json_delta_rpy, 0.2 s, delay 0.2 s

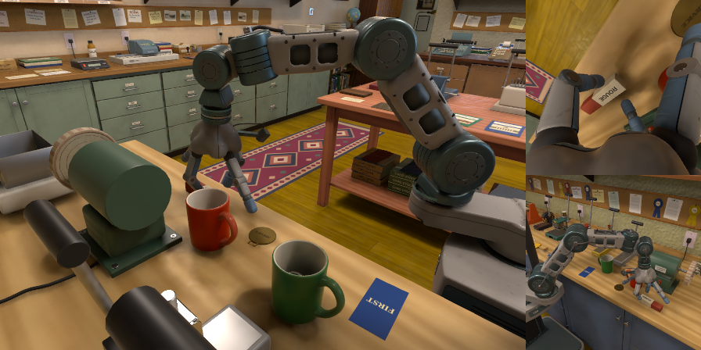R 599 341 913, 10 -1 -99, 7 100 0, 48, tips 0 -33 157, 124 0 139, 0 33 158, -124 0 138. Camera 84 744 1269, 60 -66 -45, -73 -68 2

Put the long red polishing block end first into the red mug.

{"arm": {"position": {"x": 0.8, "y": 1.1, "z": -10.4}, "grip": 0.26, "thumb": {"thumb_x": 0.0, "thumb_y": 1.5, "thumb_z": -0.5}, "middle": {"middle_x": 0.0, "middle_y": -3.5, "middle_z": -1.3}}}
